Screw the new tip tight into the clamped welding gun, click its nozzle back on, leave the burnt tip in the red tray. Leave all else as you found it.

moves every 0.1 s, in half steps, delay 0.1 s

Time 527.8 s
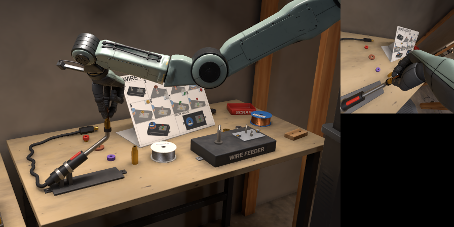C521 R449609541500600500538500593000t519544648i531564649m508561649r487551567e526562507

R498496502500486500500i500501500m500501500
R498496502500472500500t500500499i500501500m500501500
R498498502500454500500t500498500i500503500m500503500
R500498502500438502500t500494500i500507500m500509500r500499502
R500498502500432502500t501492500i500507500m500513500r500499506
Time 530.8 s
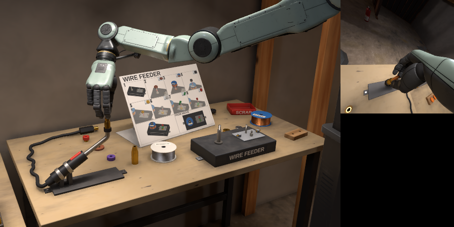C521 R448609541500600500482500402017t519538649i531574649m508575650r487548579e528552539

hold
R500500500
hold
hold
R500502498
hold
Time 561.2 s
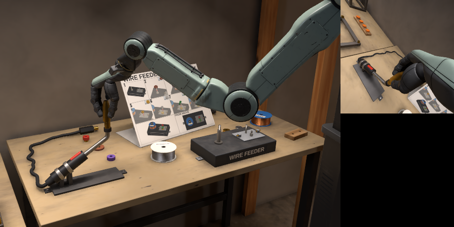C521 R448610542500600500418500557016t520537648i531571650m508573649r487552567e552589513

R500510500500490500500
R500512500500492500500
R500510500498492500500
R500506500
hold
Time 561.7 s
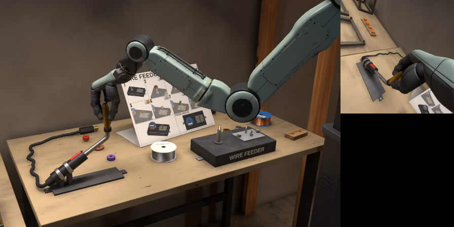C521 R448612541500600500414500550016t520537648i531571650m508572649r487552567e553590514

hold
R502508500500498500500t502523493i498488496m499489495r500500501
R504512500500496500500t504536486i497481493m499483492
R504518500500492500500t504537484i497481492m499482491
R504524500500488500500t504537484i496480492
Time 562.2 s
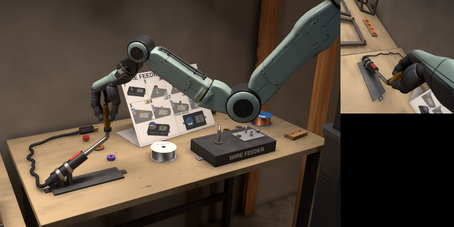C521 R448612541500600500413500549015t520537648i531571650m508572649r486552568e554590515

R502522500500480500500m498481491r500500499
R502526498500472498500
R502532500500466498500
R502536502500464498500
R500532502500464498500
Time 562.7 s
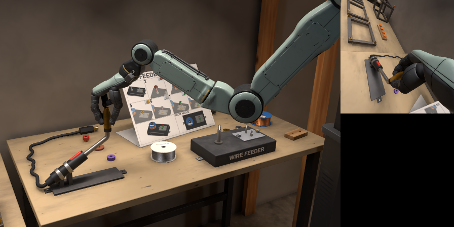C521 R449615541499600501404499529014t520538648i530571650m506572649r487552567e556591517

R502532500498464496500t503538484m501484493
R502534500498462496500
R500534498500464496500
R502526496500476496500
R504516494498488496500
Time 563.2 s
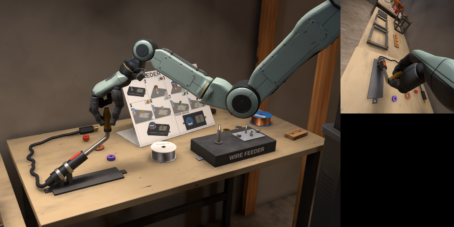C521 R448616542498600501400498493013t528538648i530572650m508568648r487552567e555590522

R502514494
hold
hold
R498500500500500500500
hold
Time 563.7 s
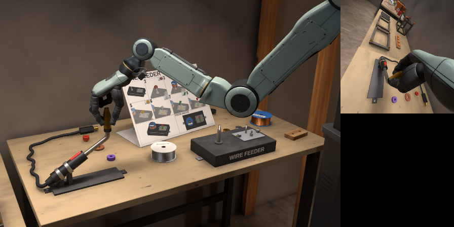C521 R448616542498600501400498491013t529538648i530572650m508568648r487552567e555589523

R498502498
hold
R500500500500500500500
hold
hold
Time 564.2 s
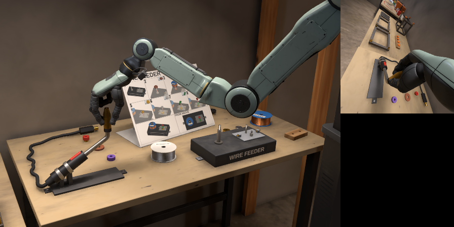C521 R448616542498600501400498491013t528538648i530572650m508568649r487552567e555590523

hold
hold
R500508496498498498500t497520493i499489496m499493496
R502516494498498496500t499500500i500499500m500499500
Rt500499500i500501500m500501500
R502516496500498496500
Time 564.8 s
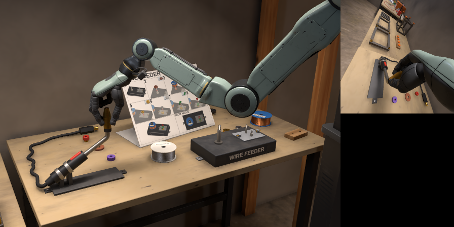C521 R448616542498600500400498491014t528538648i531573650m507568648r487552567e555589523

Rt500499500i499501500m501502500
R504506496i499501500
R504494496t499496500i499506500m500506501r500500501
R504482498t495492500i500510499m500512501r500498506
R502462498t493490500i501512499m500517501r500497508
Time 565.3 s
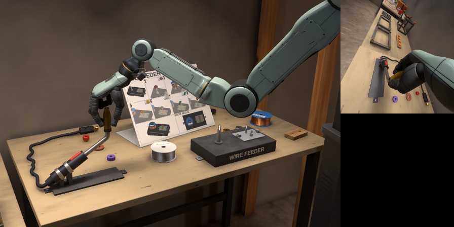C521 R449616542500600500401500490023t528534649i529577650m508574649r487552568e555589523

R498442500t493490500i501510499m500516500r500497508
R498428500t495490500i501509500m500511500r500499506
R500424500t497489500i500509500m500508500r500500505
R500426500t498493500
R500436500i500504500
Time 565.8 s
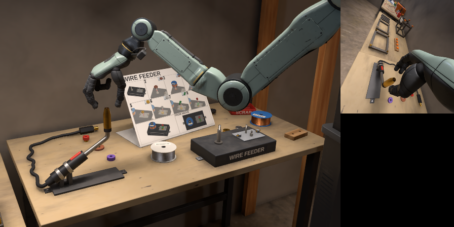C521 R449599541500600500401500490056t520518649i530593650m508594650r487548579e550585524

R500454500
R500472502
R500488502
hold
hold
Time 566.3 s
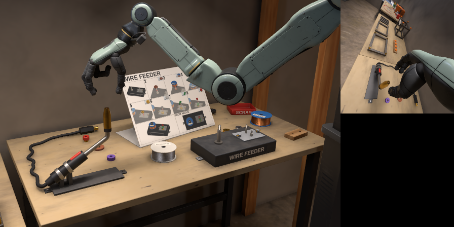C521 R449590542500600500401500490060t519516649i530595650m508595650r487549580e545581526

hold
hold
hold
hold
hold
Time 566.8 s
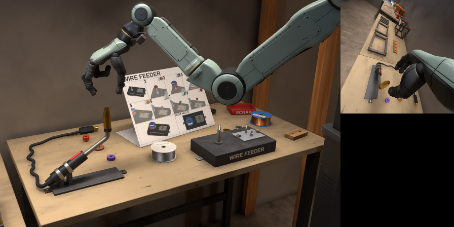C521 R449590542500600500401500490060t519516649i530595650m508595650r487549580e545581526

hold
hold
hold
hold
hold
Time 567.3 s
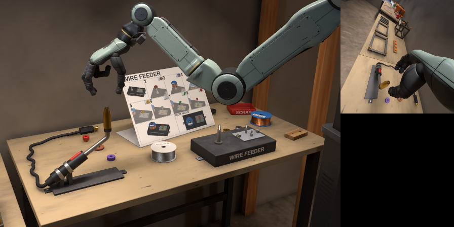C521 R449590542500600500401500490060t519516649i530595650m508595650r487549580e545581526

done
